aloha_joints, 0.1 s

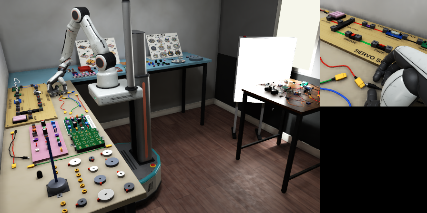R joints 58 26 126 -107 -63 94, 383 -200 849, -11 44 -89, 98 17 -3, 10, tips 24 44 155, 25 89 156, 9 62 105, -14 57 94, -30 55 84. Torso joints 529. Base. Camera 519 1767 1516, -41 -83 -39, -89 45 -2
[1.009, 0.449, 2.200, -1.865, -1.097, 1.636, 0.07, 0.024, 0.044, 0.155, 0.025, 0.089, 0.156, 0.009, 0.062, 0.105, -0.014, 0.057, 0.094, -0.030, 0.055, 0.084, 0.529, 0.000, 0.000, 0.000]

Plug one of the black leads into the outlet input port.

[1.009, 0.448, 2.200, -1.865, -1.097, 1.636, 0.04, 0.024, 0.049, 0.155, 0.025, 0.085, 0.156, 0.009, 0.062, 0.105, -0.014, 0.057, 0.094, -0.030, 0.055, 0.084, 0.529, 0.000, 0.000, 0.000]
